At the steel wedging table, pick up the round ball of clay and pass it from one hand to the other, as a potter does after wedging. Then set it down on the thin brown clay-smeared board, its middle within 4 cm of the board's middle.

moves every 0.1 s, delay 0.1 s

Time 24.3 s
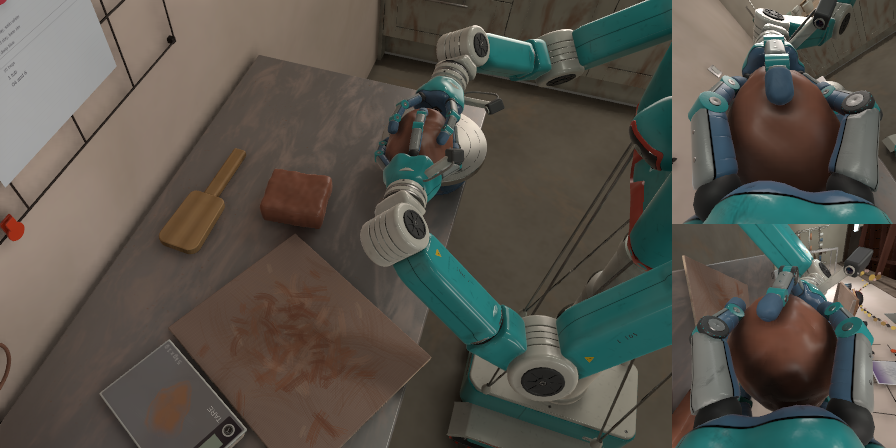C553 R530658406459518410424439522106t500437625i557500626m500557626r439500626e609677487 L531658407527519594596488475087t500549623i556500624m500449623r448500623e570689332

Rt500494498i506500498m500506498r491500497 Lt500467492i449500485m500550483r549500484
Rt500499500r499500500 Li449500486m500549484
Rr503500501 Li450500486r549500485
hold
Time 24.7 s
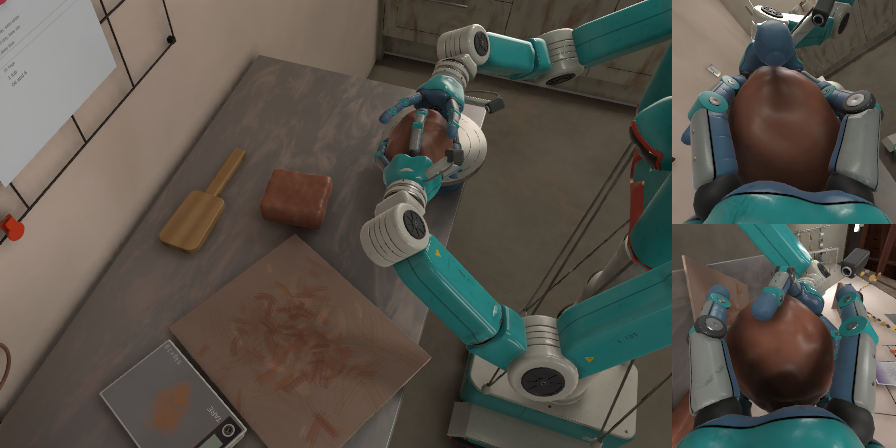C553 R530657406459519411424439522126t500426623i573500623m500573623r424500622e609677487 L531658408527519594596488475088t500550623i556500624m500449623r448500623e570689332

Lr548500485
hold
hold
R502498500
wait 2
R502498500
R502498501
R504497504
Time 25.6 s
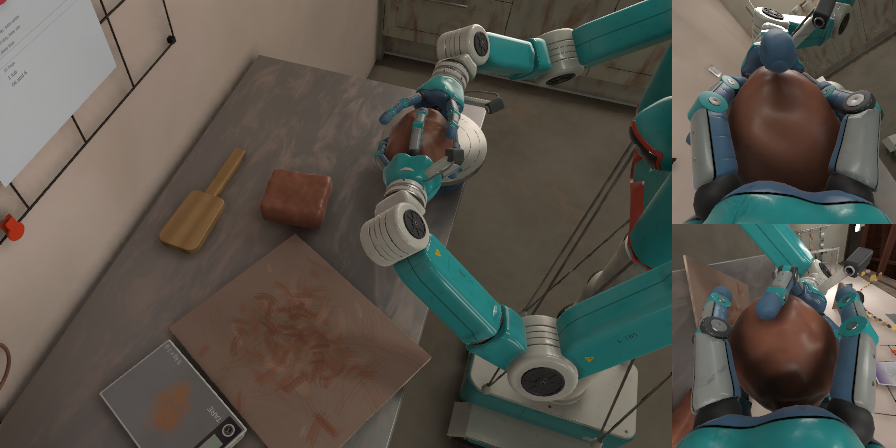C553 R530658407460519411423439522126t500427623i573500623m500573623r427500623e609677487 L531658408527519594596489475088t500550623i556500624m500449623r448500623e570689332

R508496511
R511495522 L500498498499500501500
R514494534 L496502493497499502500
R515494540502501499500 L489508486495498502500
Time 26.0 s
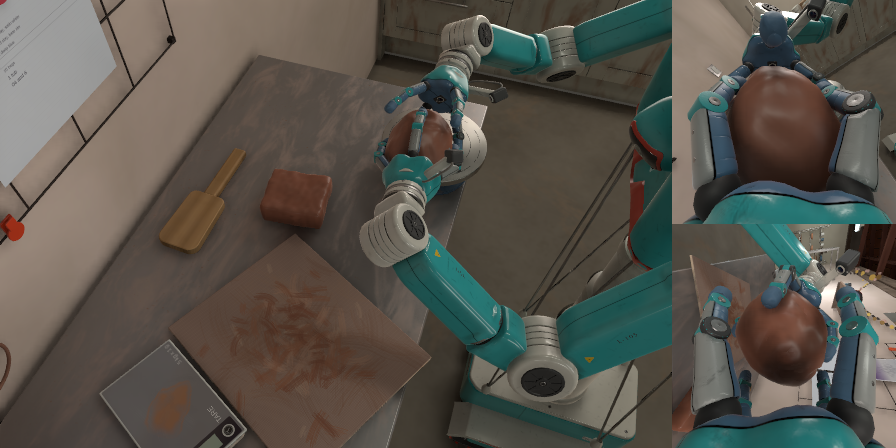C553 R533657414459519411423439522126t500427623i573500623m500573623r427500623e611678491 L530659407527520594596489475088t500550623i556500624m500449623r448500623e570689332

R512496539509502497500 L483513479493496503500
R508498533514504495500 L477516474490495505500
R503500525516505494500 L473517470486494507500
R500502518516505494500 L472517468484493507500
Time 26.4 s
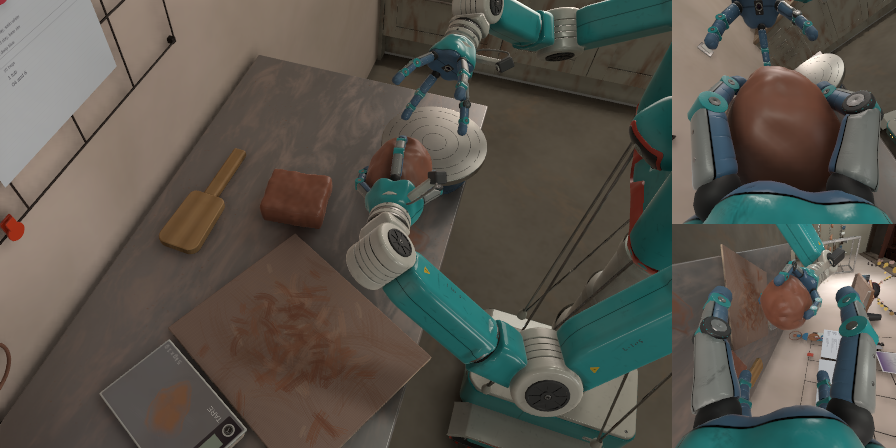C553 R537656430457534417421441517126t500427623i573500623m500573623r427500623e614676504 L521667398519533592598492482088t500550623i556500624m500449623r448500623e569686326

R499502514516505494500 L473516469484492507500e493486483
R498502513517505494500 L473515470484492508500e494487486
R497503512517505494500 L475513472484492508500
R497504511517505493500 L475512472484492508500
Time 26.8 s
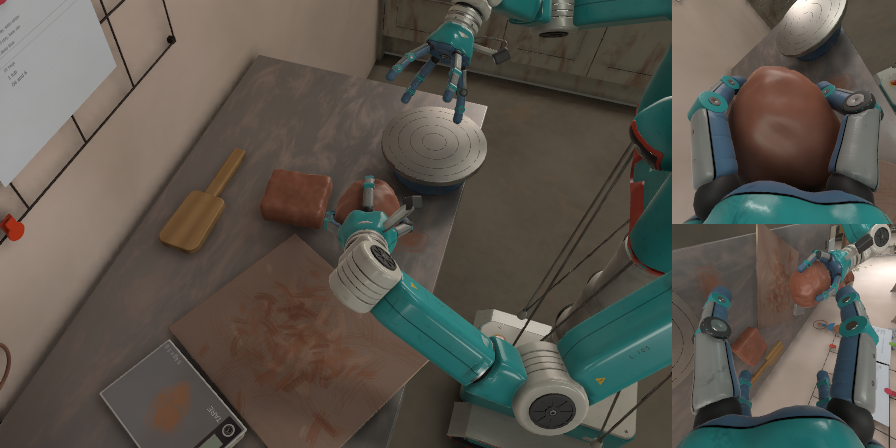C553 R535659437455558432417445509126t500427623i573500623m500573623r427500623e611665510 L508676385504555583600500495088t500550623i556500624m500449623r448500623e566681319

R497504510516505493500 L476512473484492507500
R497503510516505494500 L477513474484492507500
R497503510515505495500 L478513474484492508500
R498502510513504495500 L479514475484493508500e498493494
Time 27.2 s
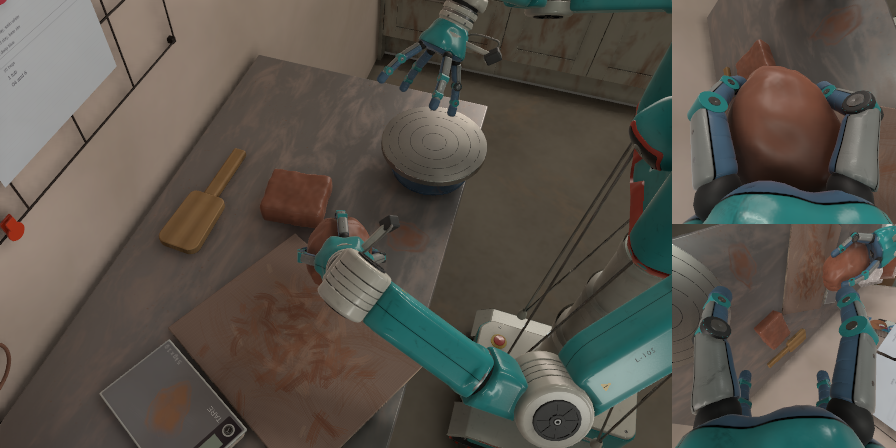C553 R533662442457576451412452502126t500427623i573500623m500573623r427500623e605655510 L496684373489573568599510506088t500550623i556500624m500449623r448500623e564675313

R499502510511503496500 L480515477485493507500t500467492
R500502510510503497500 L482517479485493507500
R500501511508503497500 L484517480486493507500
R501500510506502498500 L486518483488494506500
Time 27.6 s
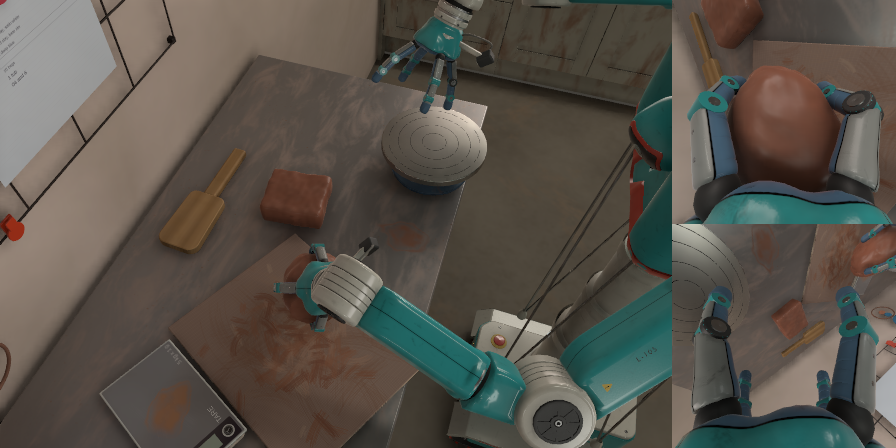C553 R532664447460585467409458500126t500427623i573500623m500573623r427500623e602648509 L487694363474584548597522513088t500550623i556500624m500449623r448500623e563673311

R502500508505501498500 L488519485489494505500
R502499506503501499500 L491520488490495505500m500548484
L494520491492496504500t500467493e502506504
L497517494495498502500e503507505
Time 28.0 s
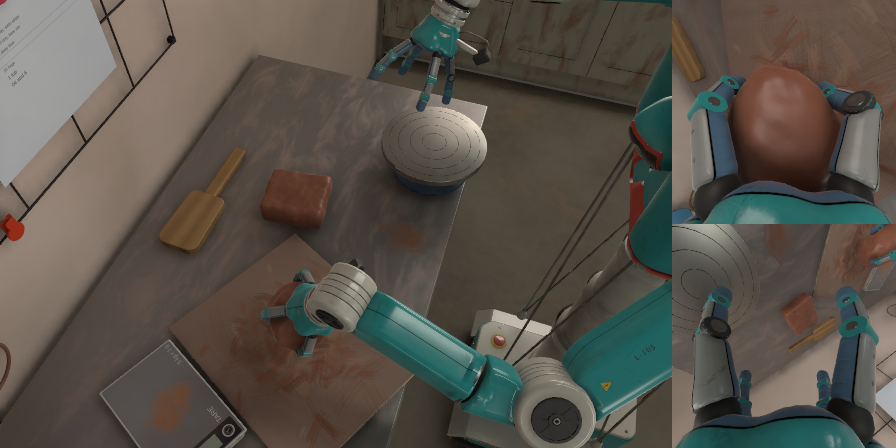C553 R531664451462588473408460499126t500427623i573500623m500573623r427500623e602646509 L481705357465588532594531516088t500550623i557500624m500449623r448500623e564673311

R503498500500500500500 L498514496i450500487
L500511497499500501500
L501507498
L502502499
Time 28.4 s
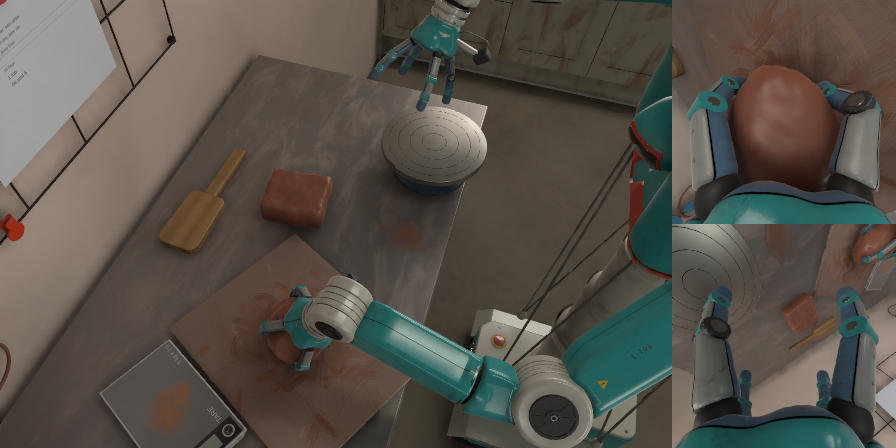C553 R531665451462588473408460499126t500427623i573500623m500573623r427500623e602646509 L479713355463588529593533516088t500550623i557500624m500449623r448500623e565676312

Lm500548485r548500486
L502501500
hold
hold
hold
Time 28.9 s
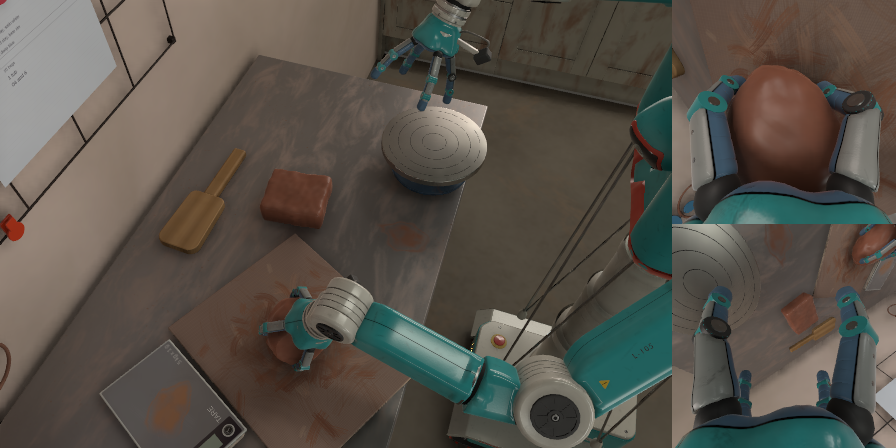C553 R532664451462588473408460499126t500427623i573500623m500573623r427500623e602646509 L479714355463588529593533517088t500550623i557500624m500449623r448500623e565676312

hold
R500499500
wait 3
Lt500470494i452500489m500546487r545500488
L502499500t500486502i471500500m500527500r527500500
L502498499t500510503i500500503m500495504r495500504
Lt500519501i514500500m500480500r481500500
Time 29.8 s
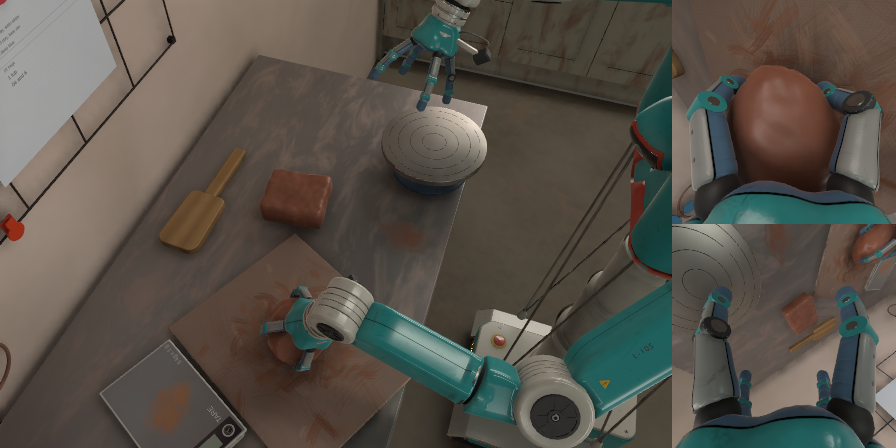C553 R531665451462588473408460499126t500427623i573500623m500573623r427500623e602646509 L479714355463588529593533517090t500551623i558500624m500448623r447500623e565676312

L501498500t500518499i515500498m500480498r480500498
L501498500t500515497i513500497m500482496r482500496
L501497500t500506498i505500498m500488496r493500498
L501496500r501500500
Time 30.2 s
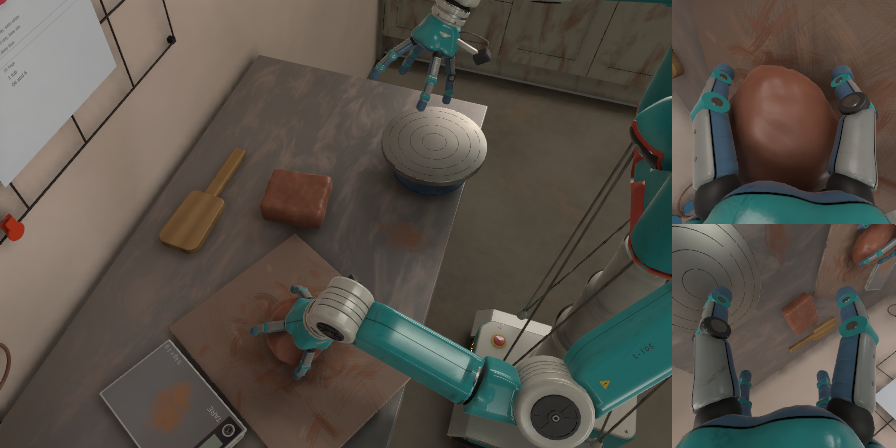C553 R531665451462588473408460499126t500427623i573500623m500573623r427500623e602646509 L479713355463589529593533516126t500571624i572500623m500427623r427500623e565676312

L501496499i499500500m500497499r503500501
L501495499m500501501
L503491498m500504502
L506486496m500506503
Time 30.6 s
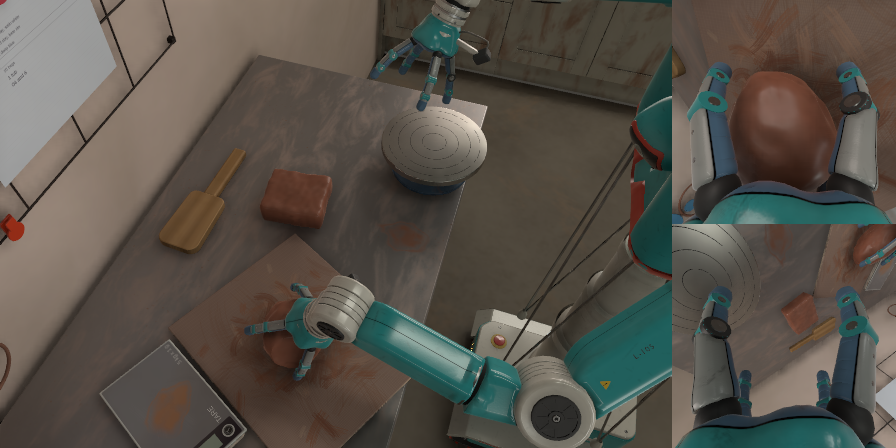C553 R531665451462588473408460499126t500427623i573500623m500573623r427500623e602646509 L479712355463588529593533516126t500573623i573500623m500420620r427500623e565676312

L509480493m500506502
L510475492e504497489
L512469491e503495488
L514464490e503492486
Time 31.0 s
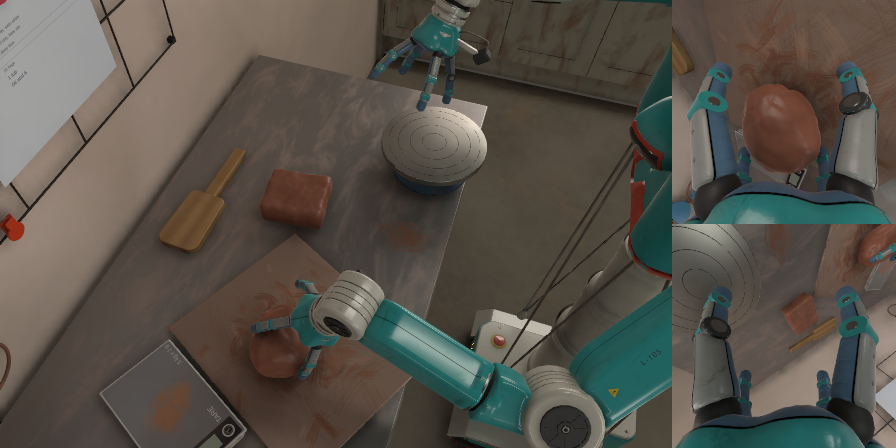C553 R531665451462588473408460499126t500427623i573500623m500573623r427500623e602646509 L482705353463588529593534516126t500573623i573500623m500426623r427500623e566674308

L515460488
L515460488
L513464490
L511470492
